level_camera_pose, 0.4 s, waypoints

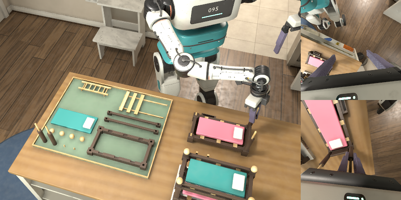R 462 1113 741, 13 99 -11, 66 0 76, 19. L 614 901 976, 0 100 0, 95 0 31, 128. Base. Camera 1235, 0 80 60, 100 0 0
R615778435513599489566500576019 L654725494500600500595500531128 B500500500

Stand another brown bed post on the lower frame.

R615780435513599489566500575030 L653725494500600500595500531128 B500500501
